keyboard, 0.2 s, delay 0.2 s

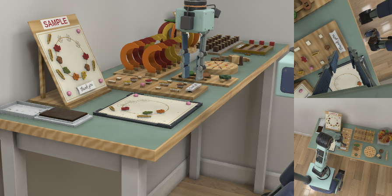R 138 325 1383, 0 100 0, 80 -1 -60, 33. Base. Camera 401, 0 28 96, 100 -2 0

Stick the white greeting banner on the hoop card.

> d1 f8 w7 q3
